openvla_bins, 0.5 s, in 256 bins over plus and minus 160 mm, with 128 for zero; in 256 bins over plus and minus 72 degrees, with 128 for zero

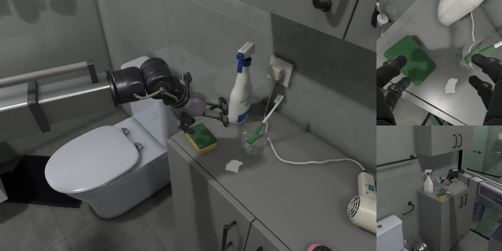R 57 -11 834, 51 38 77, 86 -21 -47, 91, tips 18 -54 147, 18 54 146, -18 54 147, -18 -54 146. Camera 1594, -2 -73 -69

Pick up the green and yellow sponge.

109 141 154 96 85 116 186 128 128 128 128 128 128 128 128 128 128 128 128
